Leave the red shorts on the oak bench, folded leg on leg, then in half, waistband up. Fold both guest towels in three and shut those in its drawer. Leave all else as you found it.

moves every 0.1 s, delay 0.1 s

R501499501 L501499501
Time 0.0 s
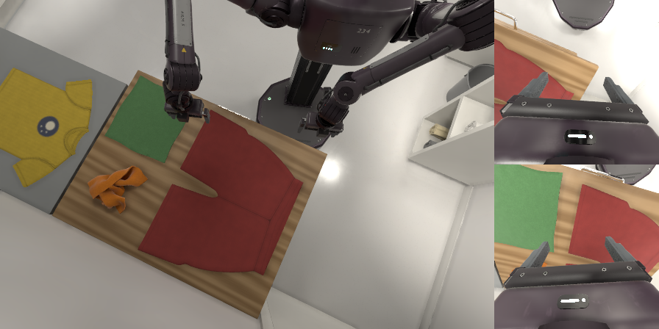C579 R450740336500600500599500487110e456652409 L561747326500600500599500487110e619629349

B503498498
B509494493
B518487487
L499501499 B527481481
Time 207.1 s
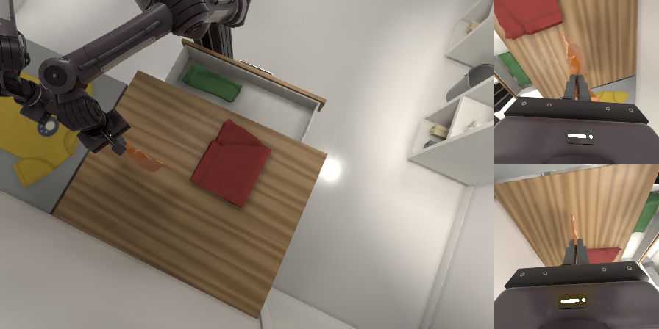C579 R364711324520597490545500589003e347645409 L409699302498600496426496432004e464634362

R495491495504499509500 L501509495501483500500e488511495
R495492496504498509500 L501508496502484500500e487511495
R496493496504498508500 L501507496502486500500e487513494
R497494498503499507500 L501506497501488500500e487514494
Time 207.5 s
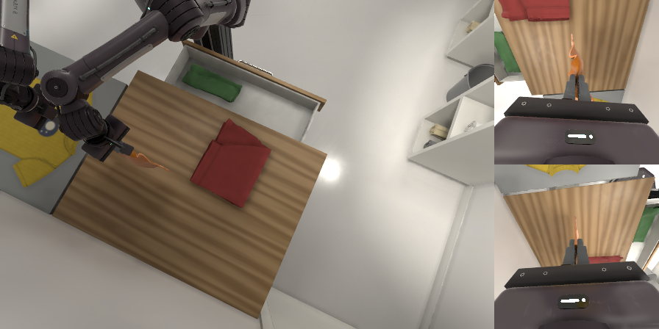C579 R361707321507600496543500590003e363642401 L409703299499600499446499416004e461637360

R499495499501499505500e524510486 L501505499500491500500e489513495
Re514509490 L500503501500495500500e491509496
R500500503500500501500 Le492506498
hold
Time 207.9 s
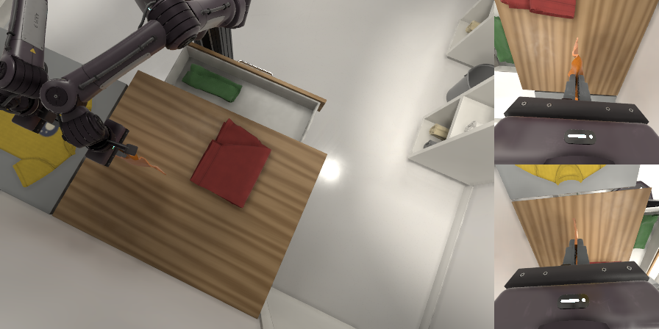C579 R361705319500600499542501591003e373645396 L409705297499600500457500410004e458641358

hold
L502500502
hold
hold
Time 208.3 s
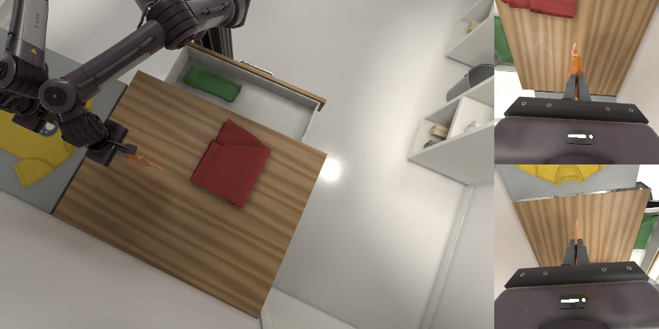C579 R360705320500600499543501590003e373645396 L409705297499600500457500410004e458641358

hold
R499501504 L500499503
R499501504500499500500
hold
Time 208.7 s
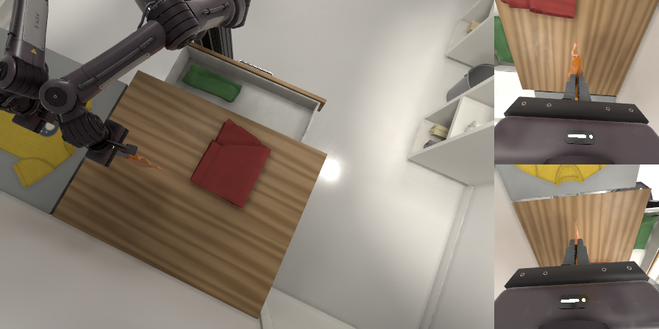C579 R360705320500600499542501591003e373645396 L408705297499600500457500410004e458641358

R501500503
R501500503500500500500
hold
hold
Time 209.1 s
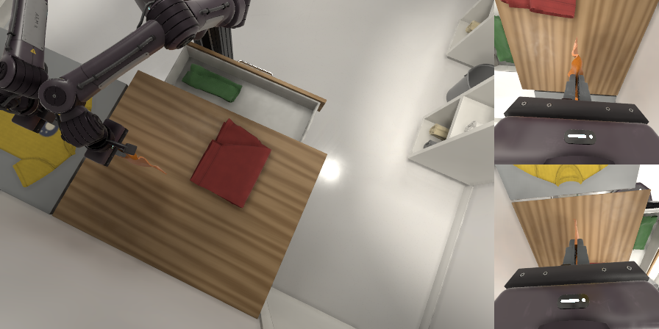C579 R360705320500600500542500591003e373645396 L408705297499600500457500410004e458641358

hold
hold
hold
hold
hold
